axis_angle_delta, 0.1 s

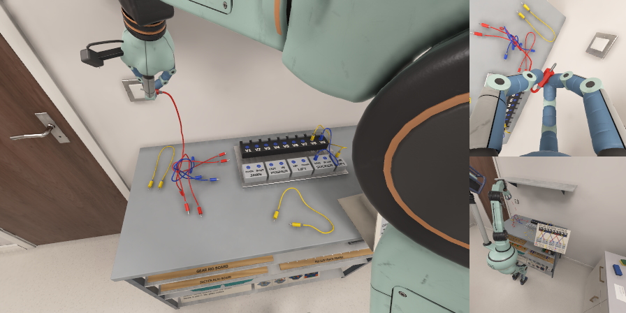R 486 340 1296, 40 25 -88, 91 -1 41, 6, tips 0 -15 146, 6 7 143, -6 7 143. Base. Camera 52 202 1523, 67 -7 -74, -10 -99 0

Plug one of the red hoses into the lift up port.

position: -0.4 -0.2 3.7; rotation: -0.44 0.90 0.03 0.7; gripper: 0.0; thumb: 0.0 1.5 -0.8; index: -1.1 -1.0 -0.8; middle: 1.1 -1.0 -0.9
base: 0.0 0.0 0.0
